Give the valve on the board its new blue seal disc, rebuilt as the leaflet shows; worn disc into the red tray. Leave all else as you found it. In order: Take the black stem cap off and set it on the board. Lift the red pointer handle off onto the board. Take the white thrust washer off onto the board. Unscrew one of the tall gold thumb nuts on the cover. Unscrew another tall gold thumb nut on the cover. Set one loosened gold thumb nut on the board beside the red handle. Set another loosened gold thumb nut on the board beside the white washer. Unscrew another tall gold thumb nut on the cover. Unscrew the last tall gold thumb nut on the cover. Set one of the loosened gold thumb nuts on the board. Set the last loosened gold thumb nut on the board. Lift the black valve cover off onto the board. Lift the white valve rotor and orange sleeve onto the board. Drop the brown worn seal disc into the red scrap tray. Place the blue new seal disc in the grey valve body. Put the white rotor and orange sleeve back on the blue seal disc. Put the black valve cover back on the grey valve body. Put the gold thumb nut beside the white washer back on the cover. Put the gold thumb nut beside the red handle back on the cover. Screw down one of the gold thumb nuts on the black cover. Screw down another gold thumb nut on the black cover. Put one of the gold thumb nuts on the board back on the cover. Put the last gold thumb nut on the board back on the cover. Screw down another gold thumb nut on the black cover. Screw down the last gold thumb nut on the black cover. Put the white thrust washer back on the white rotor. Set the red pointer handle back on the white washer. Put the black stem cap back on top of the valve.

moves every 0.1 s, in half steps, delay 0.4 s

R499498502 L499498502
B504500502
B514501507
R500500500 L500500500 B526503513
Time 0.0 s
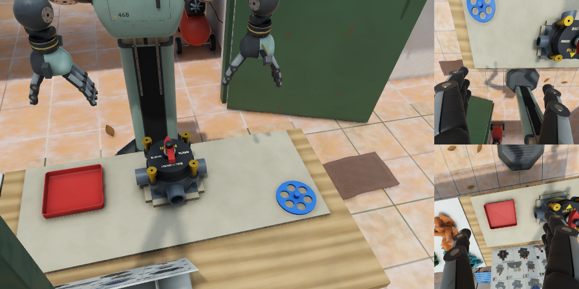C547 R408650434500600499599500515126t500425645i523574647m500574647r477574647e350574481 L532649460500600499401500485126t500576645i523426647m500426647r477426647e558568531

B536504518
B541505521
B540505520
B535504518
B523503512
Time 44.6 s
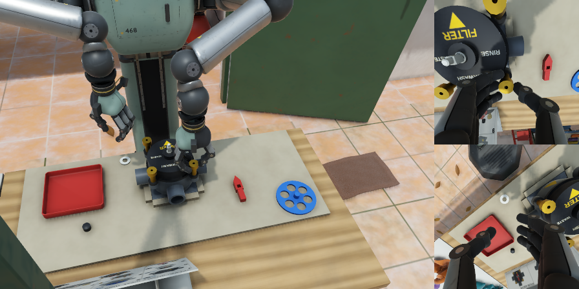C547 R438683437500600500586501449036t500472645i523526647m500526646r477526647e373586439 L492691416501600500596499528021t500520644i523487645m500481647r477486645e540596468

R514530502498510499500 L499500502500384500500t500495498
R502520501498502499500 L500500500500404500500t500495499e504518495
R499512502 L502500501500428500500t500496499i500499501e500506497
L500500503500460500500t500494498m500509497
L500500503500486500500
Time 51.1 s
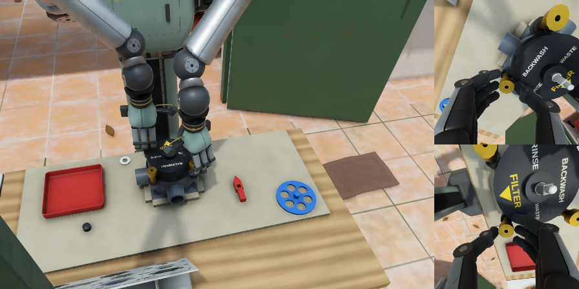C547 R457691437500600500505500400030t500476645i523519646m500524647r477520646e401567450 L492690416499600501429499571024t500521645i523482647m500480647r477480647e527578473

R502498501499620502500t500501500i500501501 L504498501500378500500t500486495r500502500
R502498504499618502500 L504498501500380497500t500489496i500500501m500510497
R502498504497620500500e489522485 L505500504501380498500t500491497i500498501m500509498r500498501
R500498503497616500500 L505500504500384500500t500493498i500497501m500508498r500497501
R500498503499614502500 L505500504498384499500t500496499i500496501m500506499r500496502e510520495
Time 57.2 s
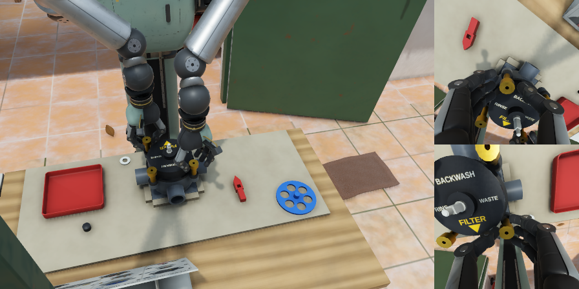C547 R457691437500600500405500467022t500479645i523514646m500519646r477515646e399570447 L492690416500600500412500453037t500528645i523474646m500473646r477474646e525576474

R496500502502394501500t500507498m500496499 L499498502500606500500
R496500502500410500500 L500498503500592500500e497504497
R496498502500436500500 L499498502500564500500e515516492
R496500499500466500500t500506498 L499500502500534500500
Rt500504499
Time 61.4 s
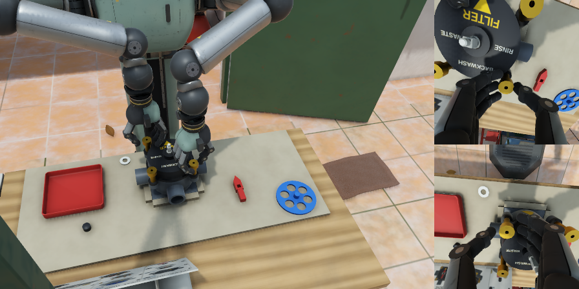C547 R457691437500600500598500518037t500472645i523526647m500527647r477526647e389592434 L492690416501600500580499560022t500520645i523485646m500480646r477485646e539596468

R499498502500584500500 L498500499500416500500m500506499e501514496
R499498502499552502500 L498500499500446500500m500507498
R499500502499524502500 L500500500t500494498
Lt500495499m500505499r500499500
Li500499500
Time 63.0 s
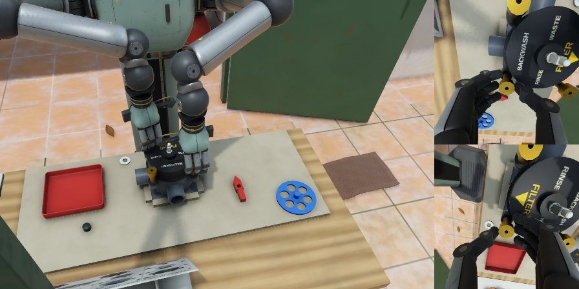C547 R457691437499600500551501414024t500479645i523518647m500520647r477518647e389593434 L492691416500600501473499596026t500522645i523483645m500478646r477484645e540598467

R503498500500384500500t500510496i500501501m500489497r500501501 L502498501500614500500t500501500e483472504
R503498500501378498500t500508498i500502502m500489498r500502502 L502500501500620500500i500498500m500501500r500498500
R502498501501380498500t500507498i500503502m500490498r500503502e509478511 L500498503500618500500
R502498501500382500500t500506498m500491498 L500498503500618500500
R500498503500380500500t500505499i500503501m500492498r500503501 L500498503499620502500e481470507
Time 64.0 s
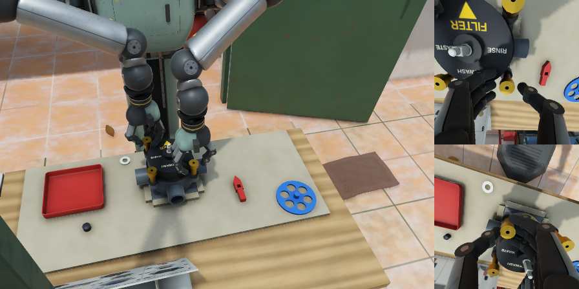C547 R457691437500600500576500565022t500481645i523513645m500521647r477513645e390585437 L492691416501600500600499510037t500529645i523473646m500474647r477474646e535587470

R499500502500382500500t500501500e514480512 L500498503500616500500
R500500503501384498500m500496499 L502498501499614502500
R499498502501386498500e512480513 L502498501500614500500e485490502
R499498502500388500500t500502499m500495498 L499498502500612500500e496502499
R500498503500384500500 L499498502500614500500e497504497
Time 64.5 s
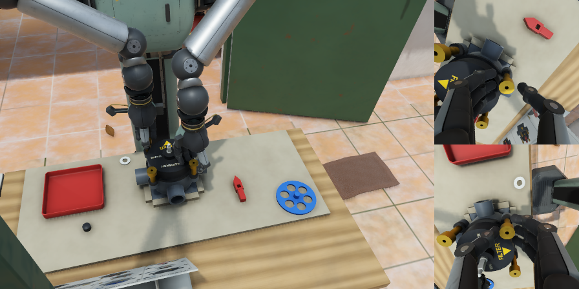C547 R457691437500600500464500593023t500480645i523516646m500520647r477516646e394578441 L492691416500600500543500410037t500529645i523473646m500474647r477473646e527578473

R500500503500384500500t500504499 L500498503500614500500e496500499
R499500504501386498500t500506498i500499500m500495499r500498500 L500498503500614500500e497502497
R499498504503386500500t500508497i500498499m500494498r500497499 L500498503502614501500e501506496
R497498503502386501500e507498504 L499498502502614501500e497504497
R497500503500386500500 L499498502500614500500e497504497
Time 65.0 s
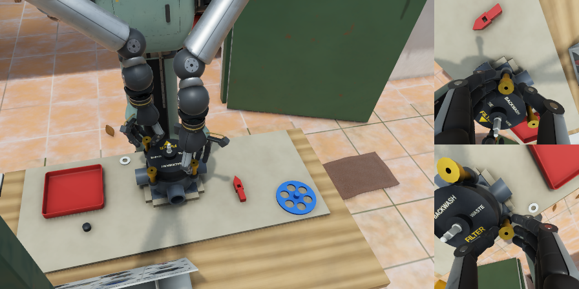C547 R457691437500600500403500524023t500479645i523517646m500519647r477517646e396573445 L492691416500600500452500412037t500529645i523473646m500474647r477473646e525576473

R495498503501386498500t500507498e497506495 L497498503500614500500e501506496
R496498502501386498500t500508498i500499500e497506495 L497498503500612500500e500504497
R496500502501388498500t500509497i500498500m500493498r500499500 L499498502500612500500e497502497
R496498502500408500500 L499498502500594500500e500506497
R494498500500428500500t500508497i500499500 L499498502500572500500
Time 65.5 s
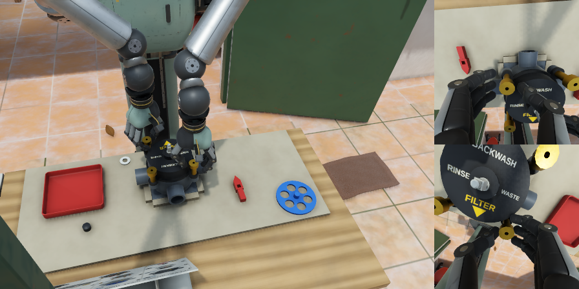C547 R457691437500600500440500420022t500479645i523515645m500519647r477514645e399570447 L492691416500600501401500510037t500529645i523473646m500474647r477473646e525576473

R494500500500460500500t500507498m500494498 L500500503500538500500
Rt500506498i500501500r500501500 L499498502500512500500
R496498499t500505499m500495499 L499498502500502500500
Rm500494499
Lt500491500i500497500m500508500r500497500
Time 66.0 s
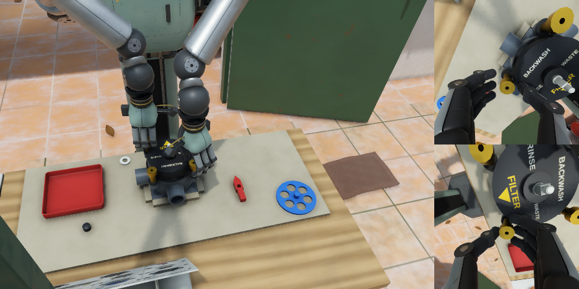C547 R457691437500600500511500401022t500480645i523513645m500519647r477513645e401568449 L492691416500600500434500575037t500529645i523473646m500474647r477473646e524576474

Ri500501500r500501500
Rt500505498
Rt500504499i500501501m500496499 Lt500495500
Rm500495499r500501501 Lt500493499m500504499
Lt500490498m500507498
Lt500489497m500509497
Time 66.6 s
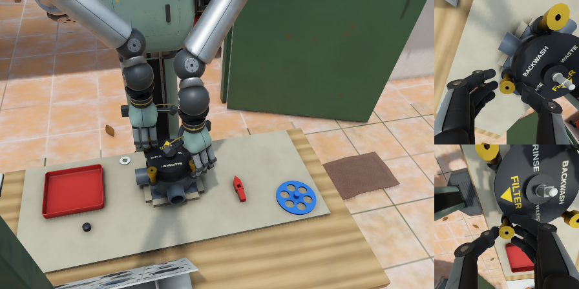C547 R457691437500600500512500401022t500480645i523514645m500519647r477514645e401568449 L492691416500600500435500576027t500524645i523472646m500479647r477472647e524576474

Rm500496499 Lt500487496m500511496
Rt500503499i500501500r500501500 Lt500487496m500513496
Rt500502499m500497499 Lt500486495m500515495
hold
Ri500501500
Rt500504499m500496499
Ri500499500r500499500 L500498500500496500500
Rt500501500i500499500m500499500 L500498500500476500500e518518492
R497500500499500502500t500499500i500501500m500501500r500501500 L500500500500450500500e536534486
L500500500500424500500e543546485
Rt500499500i500502500m500501500r500502500 L500498500498404499500
Rt500499500i500502500m500502500r500502500 L500500500498394499500
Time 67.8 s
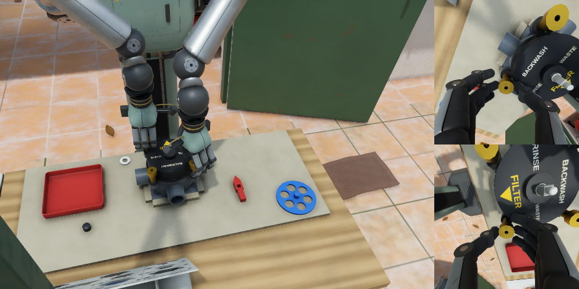C547 R457691437500600500512500401023t500479645i523516646m500520647r477516646e401568449 L492690416500600501430499571023t500520645i523471646m500480647r477471647e526577473

R500498503500506500500t500497500i500504500m500504500r500504500 L500500500500394500500
R500498503500528500500t500493499i500508500m500506499r500508500 L500498503500394500500
R502498501500556500500 L500500503498392499500t500500499m500504499
R502498501500586500500t500497499e477534472 L500500503498394499500m500506499
R500498503498608499500t500499500r500503500 L500500503500394500500m500508498e508522494
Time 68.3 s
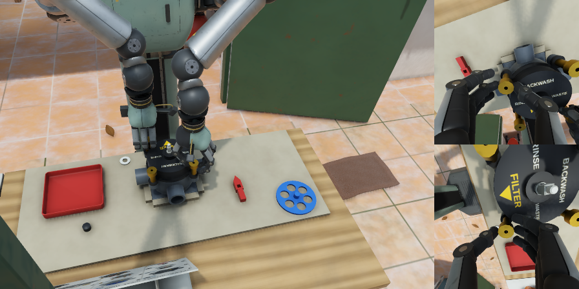C547 R457691437499600500510500401028t500477645i523519646m500522647r477519646e401568449 L492690416499600500400499493022t500520645i523471646m500479647r477471647e535586470

R499500502497616500500i500501500 L499500502500394500500t500497498m500511497
R497500503499618502500 L497496503500394500500t500495498m500511496e504520493
R500498503499620502500 L497496503500394500500t500494499m500512496
R500498503499622502500 L496494502500394500500e498508496
R499498502497620500500 L497492503500394500500e494500498
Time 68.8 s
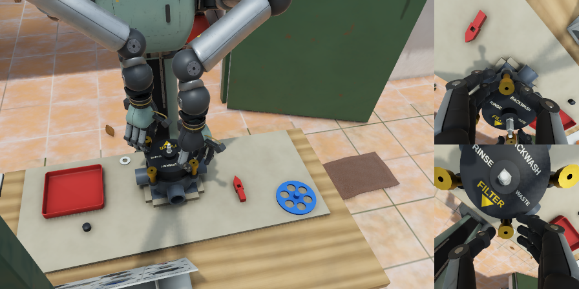C547 R457691437500600500434500425037t500471645i523526646m500527646r477526646e396574444 L492691416500600499452499412022t500521645i523471646m500481647r477471647e539593469

R499498502497620500500 L497492503498394499500t500497500m500499500e496498499
R499500504500620500500 L500494503498394499500t500495499e494498498
R500500503500618500500 L500494503500400500500t500493498e494498498
R500500503499618502500 L500492503500424500500t500492498m500503499
R500498503499618502500 L500492503500454500500t500493498m500506498e493496499
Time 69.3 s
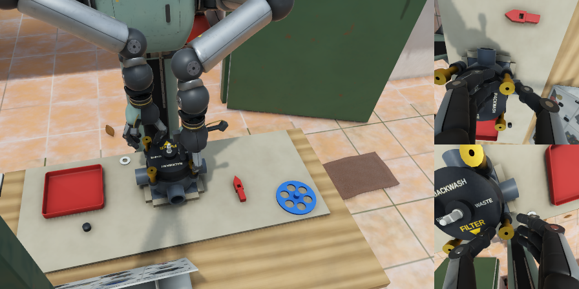C547 R457691437500600500404500526037t500471645i523526646m500527646r477527646e392581440 L492690416500600499547499412022t500522645i523471646m500482647r477471647e540595469

R500498503499620502500 L500492503500478500500m500510497e490486502
R502498501497618500500 L499492502e490486502
R500498503497620500500e500512494 L499492502e493492499
R500498503500620500500 L500492503t500502500m500505499
R500500503500620500500e498516493 L500492503t500504500m500508498
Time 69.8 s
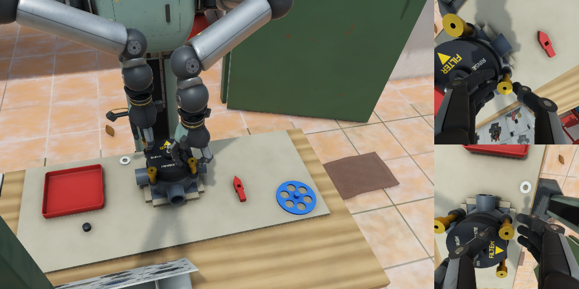C547 R457691437500600500481500598037t500471645i523526646m500527646r477527646e390587437 L492688416500600500589499454022t500518645i523471646m500478647r477471647e539593469

R499500502499618502500 Lt500505500m500511497
R499498502499618502500 Lm500512496
R500498503500618500500e501514496 L500496503t500499499m500511496
R500498503498620499500e503504500 Lt500494499m500508497
R500498503497618500500e505490504
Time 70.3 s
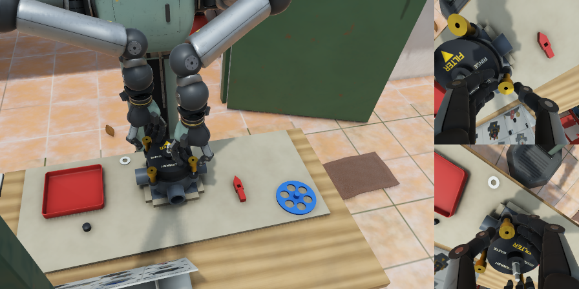C547 R457691437500600500573500568037t500471645i523526646m500527646r477527646e389590435 L492687416501600500589499454023t500521645i523471646m500481647r477471647e538591470

R500498503499620502500e506494502
R500498503500616500500
R500500503500596500500e495516493
R499500502500574500500
R499498502499540502500
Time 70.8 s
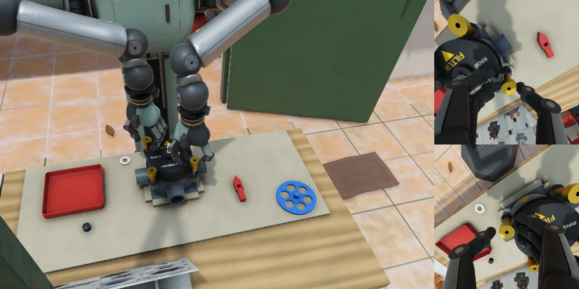C547 R457691437500600500589500454037t500471645i523526646m500527646r477527646e389591435 L492687416501600500589499454022t500524646i523471646m500485646r477471647e538591470

hold
hold
hold
hold
Rt500509500i500503500m500491500r500503500
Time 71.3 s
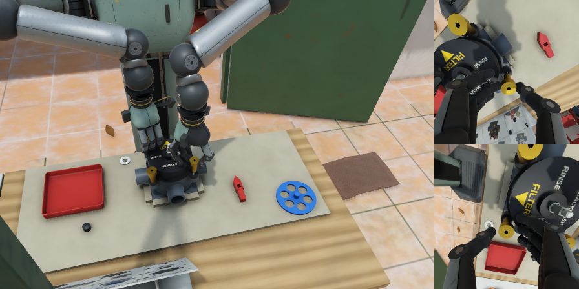C547 R457691437499600500551501414037t500471645i523526646m500527646r477527646e389594434 L492687416501600500589499454022t500524646i523471646m500485646r477471647e538591470

hold
Ri500503500
hold
Rt500505500m500495500
Rt500507499m500493499
Rt500509499m500491499
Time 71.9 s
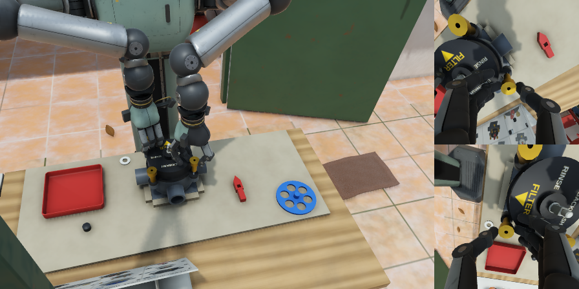C547 R457691437499600500551501414025t500477645i523528646m500520647r477529646e389594434 L492687416500600500589499454022t500524646i523471646m500485646r477471647e538591470

Rt500510498m500490498
Rt500510497m500488497
Rt500511495m500487495
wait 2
R502500501500478500500 L499490502
R500498503501450498500 L502480501
R500498503501422498500e503486505 L512474495500508500500
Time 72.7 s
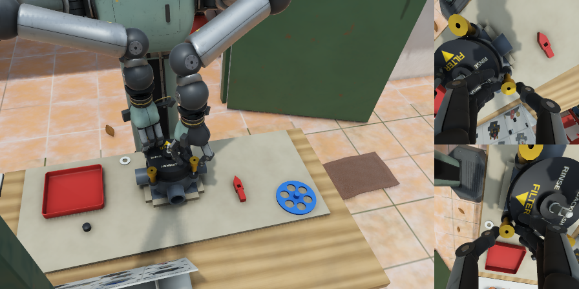C547 R457691437499600500551500414022t500480646i523529646m500520648r477529646e389594434 L492687416501600500589499454022t500524646i523471646m500485646r477471647e538591470

R500500503500404500500 L526480486500518500500
R500498503500396500500 L551502473500536500500
R500498503501394498500e506482508 L571530459500552500500
R500500503503392500500 L582562452500564500500
R500498503500394500500 L578582454499568502500e504552480
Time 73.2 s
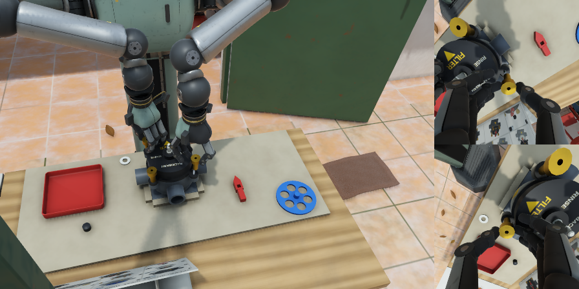C547 R457691437500600500588500452021t500480645i523529646m500520647r477529646e389591435 L494683414501600500586499448022t500524646i523471646m500485646r477471647e538589471

R500498503500394500500 L567594463499566502500e506572476
R500498503500392500500 L554596473498560499500e506584476
R497498503500394500500 L533578484498542499500e502576480
R497498503500394500500 L518558492498524499500
R497496503502394501500e509482511 L506532500498512499500
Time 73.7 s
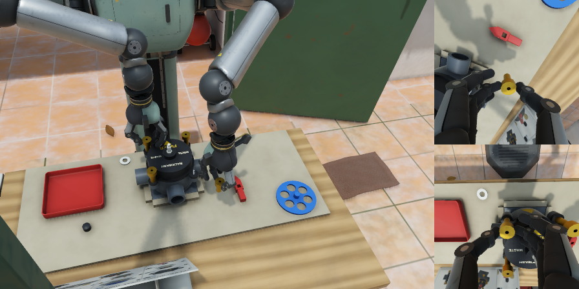C547 R457691437500600500592500538021t500480645i523529646m500520647r477529646e390587436 L512697403500600500550500413022t500524646i523471646m500485646r477471647e540595469

R497494503502392501500 L500514503
R497494503500394500500e508478512 L497504503
R499494502501396498500
R499494502501396498500 Lm500497501
R499494502501398498500e511480512 Lt500490498m500494502
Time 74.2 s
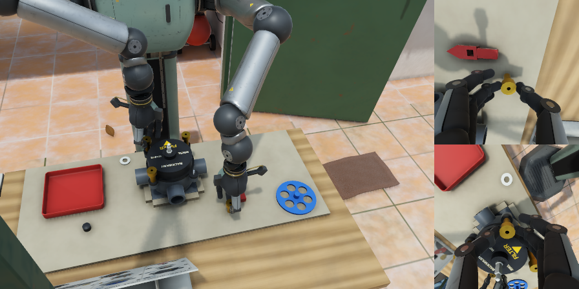C547 R457691437500600500518500598021t500481645i523529646m500520647r477529646e392582439 L519714399500600500523500403022t500524646i523471646m500485646r477471647e541610465

R499494502500424500500 Lt500487497m500493502
R500492503500452500500 Lt500487496
R500490503500478500500 Lt500490497m500502499
R499492502 Lt500496498m500509497
R499492502
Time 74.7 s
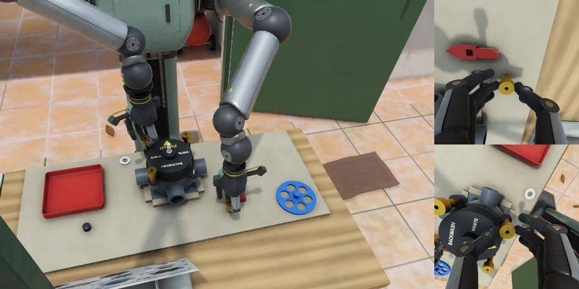C547 R457690437500600500427500568021t500481645i523529646m500520647r477529646e394575443 L519714399500600500523500403023t500518645i523471646m500478648r477471647e540610465

R499492502
R500492503
hold
hold
hold
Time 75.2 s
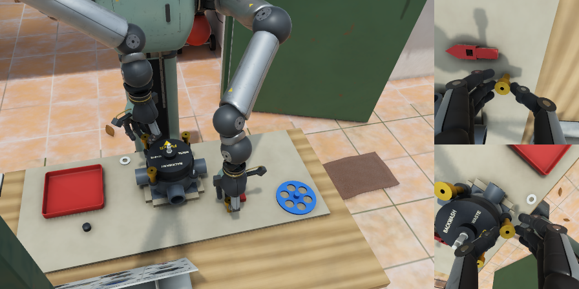C547 R457688437500600500421500561021t500481644i523529646m500520647r477529646e394574444 L519715399500600500523500403022t500515643i523471646m500475648r477471647e540610465

R499488502 Lt500503501m500504499
R496480502 Lt500499500m500500501
R486474501500506500500 Lt500500499i500499500m500499500r500499500
R472476499500514500500 Lt500500499
R446498495500528500500 Lt500501500i500498500m500499500r500498500
R422526492500540500500e436518494 Li500498500m500499500r500498500
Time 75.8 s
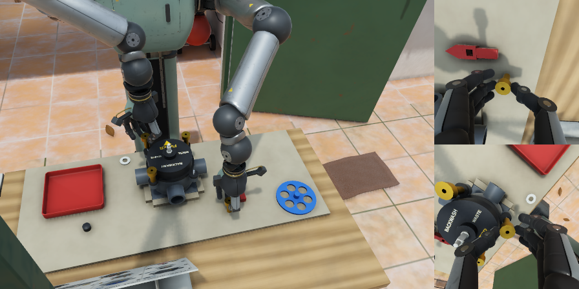C547 R457686437500600500421500561021t500481644i523529646m500520647r477529646e393573445 L519715399500600500523500403023t500516644i523471646m500476647r477471647e540610465

R413560490500550500500e428554476 Lt500506500i500495500m500495499r500495500
R420582491500556500500e427592459 L499496502t500512501i500494500m500495499r500494500
R440598495499554502500e449606455 L499490502t500513501r500496500
R464598498499546502500e481588464 L500480503t500510501i500498500m500499499
R485580502499532502500 L498464509499510502500t500506501i500501500r500501500
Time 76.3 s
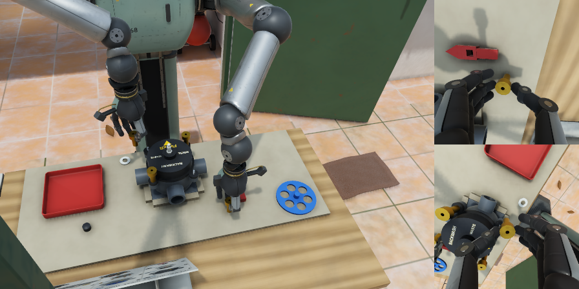C547 R446686436500600500434500575021t500481644i523529646m500520647r477529646e382574445 L519715399500600500523500403025t500517643i523469646m500474648r477469647e540610465

R497556503497520500500e502552480 L494450516499522502500i500502500r500502500
R502534504e498546485 L485442526500546500500t500502500i500503500r500503500
R500514503500502500500e497528492 L475446537502570501500i500503500r500503500e507462514
L467448543502590501500t500501500i500503500r500503500e510462516
L465450549500604500500i500503500r500503500e504452520
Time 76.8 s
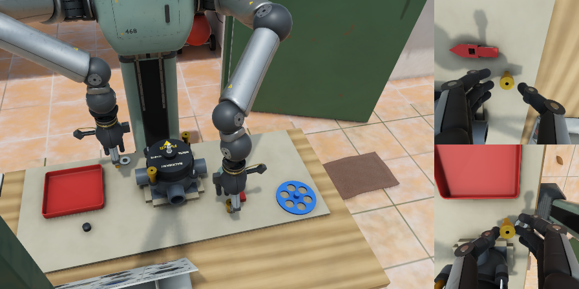C547 R432712434500600500474500597021t500481644i523529646m500520647r477529646e371599435 L518709400500600499518499402042t500530645i523464646m500470646r477465647e542605466

R500498503 L464450553500608500500i500503500e494442522
L462450555502608501500
L460452555502610501500r500501500
L458460557502608501500e493458520
L456466560502610501500e495468517
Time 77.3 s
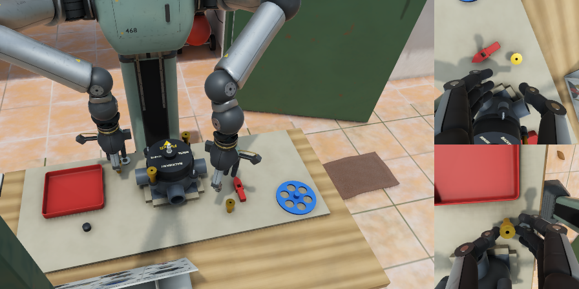C547 R432715434500600500477500597021t500481644i523529646m500520647r477529646e370602434 L511695410500600499445499417044t500531645i523468647m500470646r477469647e545591473

L457472561500608500500e494468516
L456478562500610500500e485464517
L453484565502608501500e478464516
R500498503 L454494564502604501500
L457502561502600501500
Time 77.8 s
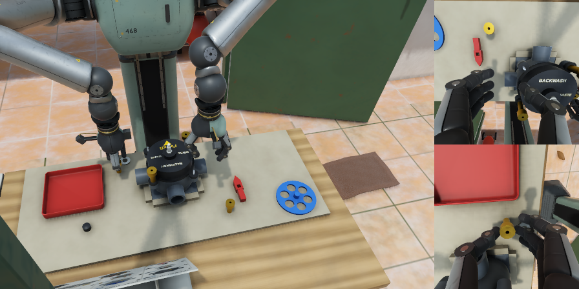C547 R432715434500600500477500597021t500481644i523529646m500520647r477529646e370602434 L499684425499600500400499504044t500531645i523470647m500470646r477470647e543579479

L465514549502580501500
L475524534500556500500
L487532521500532500500
L496530507500512500500
L500522503
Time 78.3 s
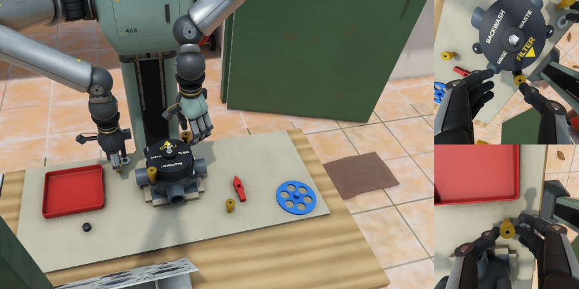C547 R432715434500600500477500597021t500481644i523529646m500520647r477529646e371602434 L488682440500600500440500580044t500531645i523470647m500470646r477470647e539571482

L500512503
hold
hold
hold
hold
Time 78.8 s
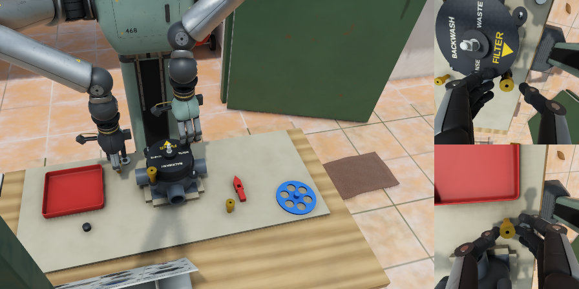C547 R432715434500600500477500597021t500481644i523529646m500520647r477529646e371602434 L485690445500600501465500594044t500531645i523470647m500470646r477470647e536574479

Rt500499500m500499500 L502500501t500497500i500503500m500503500r500504500
Rt500501500m500499500 L503500503t500493500i500507500m500506500r500507500
Rt500499500i500501500m500500499r500501500 Lt500490500i500510500m500510500r500510500
Rm500500499 Lt500495500i500504500m500504500r500503500
Rt500499500i500502500m500501500r500502500 Lt500490497i500505499m500505499r500505499
Rt500499500i500502500m500501500r500502500 Lt500499500i500501500m500501500r500501500
Rt500495500i500505500m500505500r500505500 Li500504500m500504500r500505500
